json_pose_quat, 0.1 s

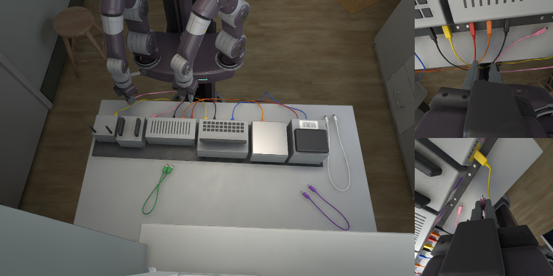R 271 -244 85, 7 -5 -100, -69 -72 -1, 10. L 265 9 106, 0 0 -100, -29 -96 0, 28. Base. Camera 914 141 1139, -41 -3 -91, -4 100 -2
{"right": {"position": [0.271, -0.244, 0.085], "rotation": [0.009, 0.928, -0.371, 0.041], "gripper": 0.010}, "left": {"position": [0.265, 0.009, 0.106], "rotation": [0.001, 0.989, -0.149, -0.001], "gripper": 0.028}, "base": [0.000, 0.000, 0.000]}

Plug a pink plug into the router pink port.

{"right": {"position": [0.273, -0.271, 0.086], "rotation": [0.010, 0.954, -0.297, 0.043], "gripper": 0.006}, "left": {"position": [0.262, -0.011, 0.108], "rotation": [0.001, 0.973, -0.230, -0.005]}}
